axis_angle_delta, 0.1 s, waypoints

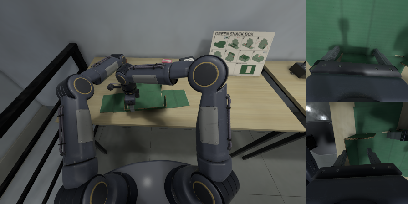R 459 74 74, 5 2 -100, 100 1 5, 64. L 647 107 16, 0 -13 -99, -100 0 0, 110. Base. Head -5 52. Camera 45 -6 614, 61 -5 -79, -9 -100 0

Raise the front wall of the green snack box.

right position: 1.9 -0.2 0.6; rotation: 0.96 0.28 0.00 7.0; gripper: 3.0
left position: -0.2 -0.1 -1.7; rotation: 0.78 0.51 -0.36 0.8; gripper: 11.0
base: 0.0 0.0 0.0
head: 0.6 0.3
